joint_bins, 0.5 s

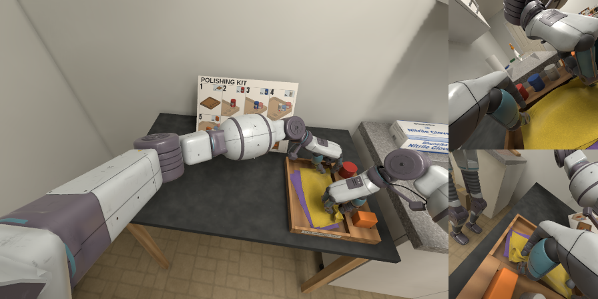R joints 49 59 -52 105 91 -71 -63, 540 -272 43, 2 -11 -99, -10 99 -11, 3, tips 21 42 153, 24 76 154, 9 55 93. L joints 71 11 -77 67 103 -39 -54, 708 -258 49, 2 -35 -94, -8 93 -35, 5, tips 22 -40 153, 24 -76 155, 9 -55 92. Torso joints 546. Base. Head 14 47. Camera 136 19 685, 66 16 -73, 24 -97 0

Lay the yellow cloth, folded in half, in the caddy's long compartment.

145 128 125 145 110 104 156 0 129 138 126 129 119 126 128 127 125 121 135 147 141 144 129 113 10 128 128 128 128 128 128 128 128 128 128 128 128 128 128 128
